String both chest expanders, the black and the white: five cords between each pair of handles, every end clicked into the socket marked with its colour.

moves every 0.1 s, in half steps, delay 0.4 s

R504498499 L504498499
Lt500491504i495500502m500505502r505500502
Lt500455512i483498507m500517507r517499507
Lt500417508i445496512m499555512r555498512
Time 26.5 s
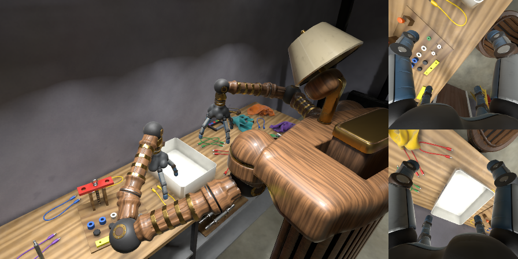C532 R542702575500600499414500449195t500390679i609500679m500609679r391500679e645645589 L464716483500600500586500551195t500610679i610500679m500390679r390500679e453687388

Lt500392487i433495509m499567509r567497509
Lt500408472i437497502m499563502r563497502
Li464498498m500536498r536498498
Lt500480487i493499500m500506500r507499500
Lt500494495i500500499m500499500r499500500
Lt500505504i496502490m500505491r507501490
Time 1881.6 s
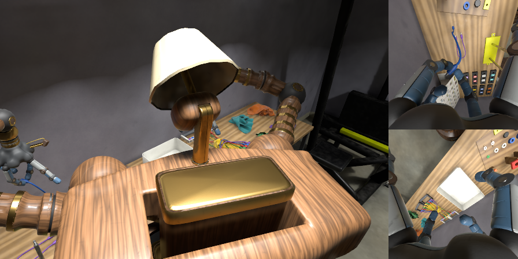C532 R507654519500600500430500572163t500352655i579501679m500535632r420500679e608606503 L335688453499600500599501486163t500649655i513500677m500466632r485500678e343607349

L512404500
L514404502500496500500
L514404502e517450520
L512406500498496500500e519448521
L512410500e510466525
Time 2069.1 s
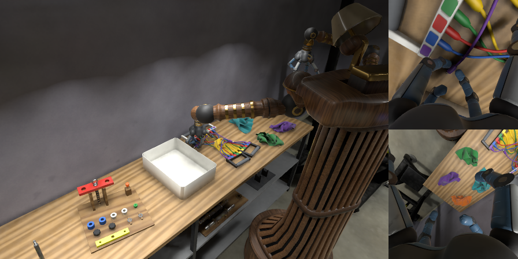C532 R693654695500600500430500572163t500352655i579501679m500535632r420500679e795606681 L519782649500600500580500560163t500649655i520500678m500466632r480500679e524663556

Lr499499500
hold
Lr500501501
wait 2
Li488500496r503500500
Lr513500495
Li488500496r513500494
Li487499494
Li486499492
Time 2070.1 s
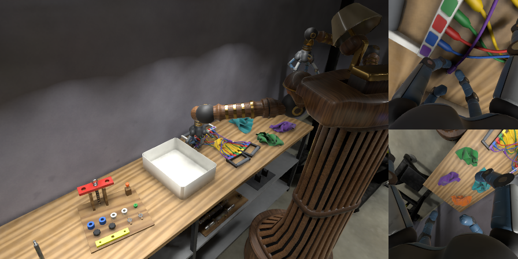C532 R693654696500600500430500572163t500352655i579501679m500535632r420500679e795606681 L519782649500600500580500560163t500649655i520500678m500466632r480500679e524663556

Li486499492
Lr510501495
hold
Li488499493
hold
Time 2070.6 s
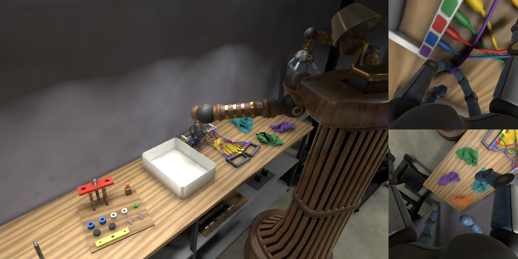C532 R693654696500600500430500572163t500352655i579501679m500535632r420500679e795606681 L519782649500600500580500560163t500649655i513501677m500466632r484499678e524663556

hold
L502490498
L502482498
L502478500
L504480499
L504486497
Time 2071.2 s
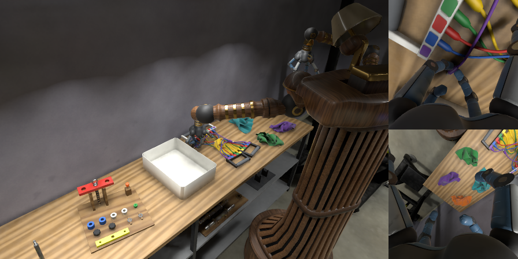C532 R693654696500600500430500572163t500352655i579501679m500535632r420500679e795606681 L519782649500600500580500560163t500649655i512501677m500466632r483499679e524663556

L502494498
hold
L502498500
hold
hold
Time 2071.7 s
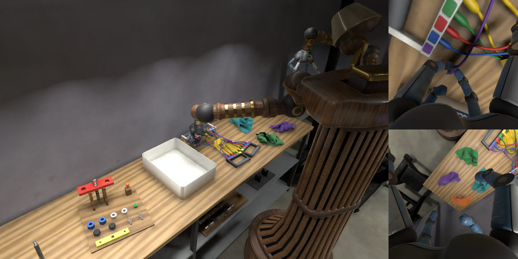C532 R693654696500600500430500572163t500352655i579501679m500535632r420500679e795606681 L519778648500600500580500560163t500649655i512501677m500466632r483499679e523660554

hold
L502488500
L500476502502502500500e498486502
L494474513504510501500e499486506
L486478528508518503500e500494512
L480486541511524504500e501502520
